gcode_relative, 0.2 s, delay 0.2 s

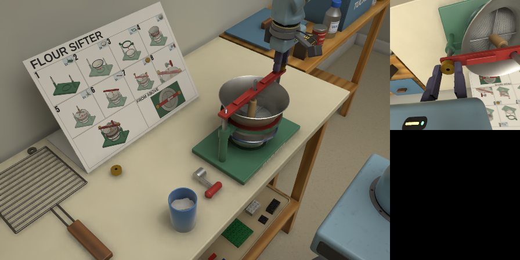R 455 -12 1014, 1 0 -100, -3 100 0, 25. Camera 101 701 1509, 49 -55 -68, -75 -66 0

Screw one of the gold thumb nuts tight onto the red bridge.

G91 G1 X4.0 Y-2.4 Z-0.1 A-0.1 B0.2 C-22.6 S0.0
